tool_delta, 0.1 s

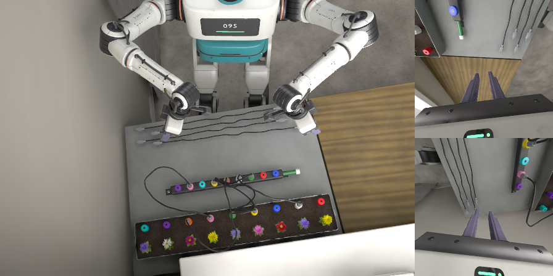R -217 1102 415, -39 92 -9, -12 -14 -98, 27. L 286 1093 423, 48 88 1, -28 14 95, 27. Base. Camera 2081, -6 94 34, 100 6 0

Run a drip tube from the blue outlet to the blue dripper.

R490488540499485490500 L514525532500486511500 B500500500
